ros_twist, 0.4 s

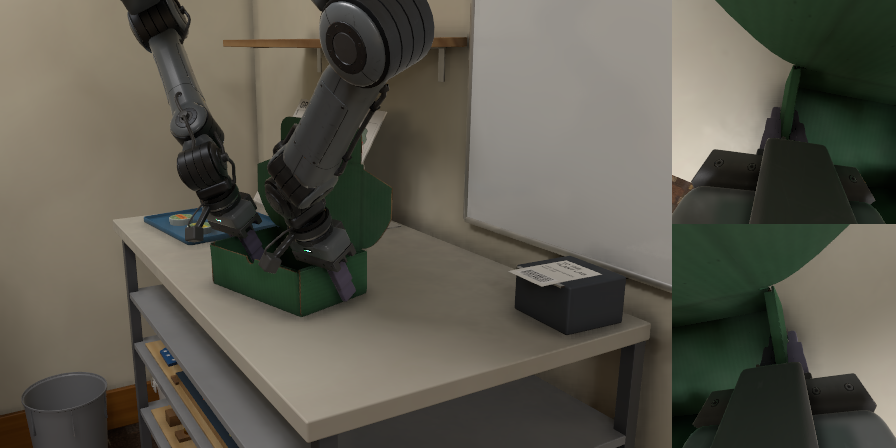R 330 -128 22, 47 7 -88, 13 -99 0, 13. L 299 96 34, 49 7 -87, 14 -99 0, 12. Base. Camera -342 -995 422, 59 77 -25, 79 -61 -1

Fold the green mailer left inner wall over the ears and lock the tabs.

right_twist: {linear: {x: 0.000, y: 0.000, z: 0.000}, angular: {x: 0.00, y: 0.00, z: 0.00}}
right_gripper: {position: 0.004}
left_twist: {linear: {x: 0.001, y: -0.001, z: -0.024}, angular: {x: 0.00, y: 0.00, z: 0.00}}
left_gripper: {position: 0.012}
cmd_vel: {linear: {x: 0.000, y: 0.000}, angular: {z: 0.000}}
